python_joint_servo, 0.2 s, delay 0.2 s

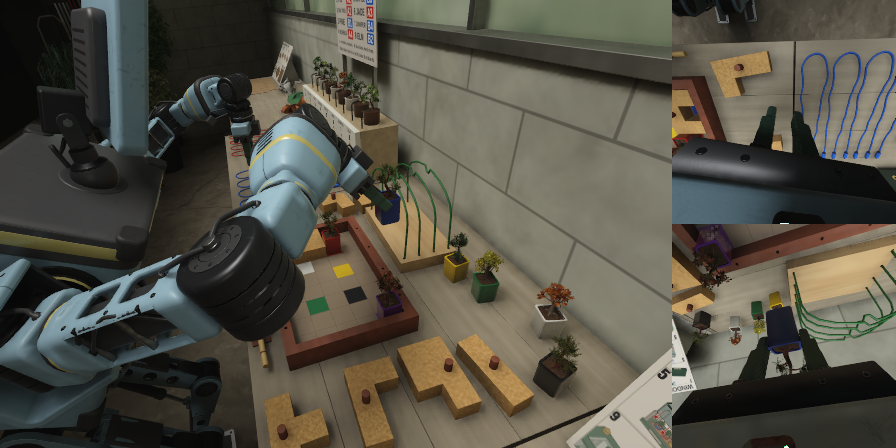R joints 144 27 -93 96 -106 82 -108, 624 -104 249, 64 -1 -76, 2 100 0, 42. L joints 143 74 -87 116 107 -108 30, 408 376 190, 0 -1 -100, 26 96 -1, 23. Torso joints 355. Base. Camera 385 -657 601, 21 80 -56, 95 -30 -8
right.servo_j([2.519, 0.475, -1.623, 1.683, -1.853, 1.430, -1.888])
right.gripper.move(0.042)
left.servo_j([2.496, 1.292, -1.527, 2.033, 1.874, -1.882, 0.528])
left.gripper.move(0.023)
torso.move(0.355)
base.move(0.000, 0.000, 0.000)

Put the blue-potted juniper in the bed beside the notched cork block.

right.servo_j([2.564, 0.315, -1.605, 1.769, -1.819, 1.520, -1.659])
right.gripper.move(0.032)
left.servo_j([2.496, 1.293, -1.527, 2.034, 1.874, -1.882, 0.528])
